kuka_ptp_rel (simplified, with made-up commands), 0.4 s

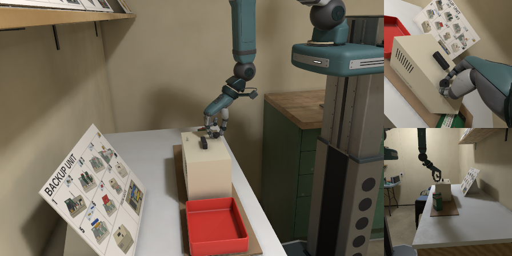R joints -2 51 131 -39 -2, 484 31 188, 0 -3 -100, 100 8 0, 11, tips 15 29 124, 16 65 125, 7 44 70. Torso joints 952. Camera 785 1007 587, -20 -92 -35, -97 23 -5

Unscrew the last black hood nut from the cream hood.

GRIP(0.0)
SET_thumb({thumb_x -2.8, thumb_y 7.1, thumb_z -2.3})
SET_index({index_x 1.7, index_y -7.2, index_z -2.2})
